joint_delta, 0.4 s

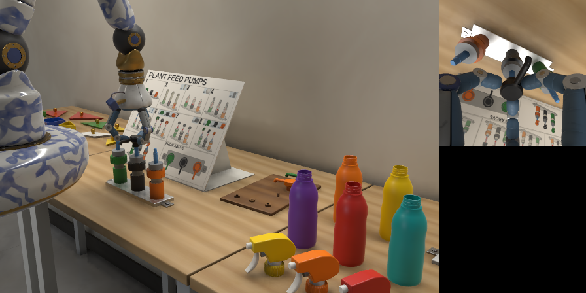R joints -12 20 -12 139 15 21 -99, 363 9 130, 2 2 -100, 8 100 2, 30, tips 0 -25 130, 19 10 130, -20 11 131. Torso joints 585. Base. Camera -273 -954 435, 67 70 -27, 72 -69 -1

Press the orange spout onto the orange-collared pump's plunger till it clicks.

R493454464470463576534512t500496503i506504502m495503501 B500500500
